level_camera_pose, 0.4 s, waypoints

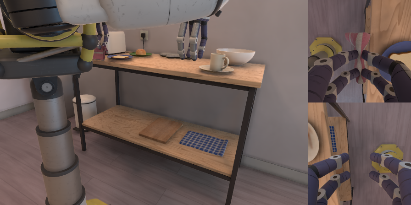R 183 120 970, 0 100 0, -49 0 -87, 56, tips 30 -41 235, 29 41 234, -29 41 235, -29 -41 234. L -379 131 1387, 1 100 0, 49 0 87, 1, tips 30 14 235, 29 -13 235, -29 -11 235, -29 17 235. Camera 1140, 1 36 93, 100 -3 0
R546530492500600500451500413056t500500500i500500500m500500500r500500500 L405533597501600500549500587001t500500500i500500500m500500500r500500500

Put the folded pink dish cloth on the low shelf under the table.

Rt500499500 L373549604500600500549500587000t500475488i500536481m500534482r500465483
